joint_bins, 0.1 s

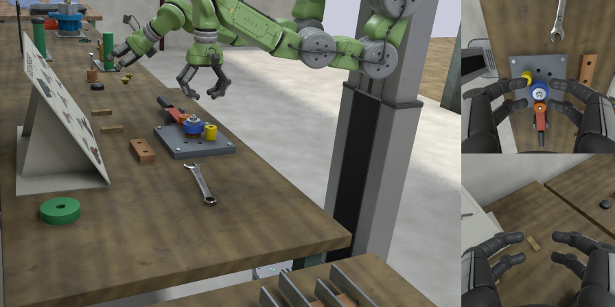R joints -3 1 80 25 125 83 -72, 706 -284 1060, 58 -46 -67, -62 -79 0, 39, tips 19 -27 130, 18 28 130, -18 27 130, -18 -28 130. L joints -15 10 75 32 72 -161 -97, 552 69 1045, 0 0 -100, 100 -7 0, 30, tips 19 23 131, 18 -23 131, -18 -23 131, -18 23 131. Torso joints 749. Base. Camera 1017 1225 1424, -40 -83 -39, -91 41 7

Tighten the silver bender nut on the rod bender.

done
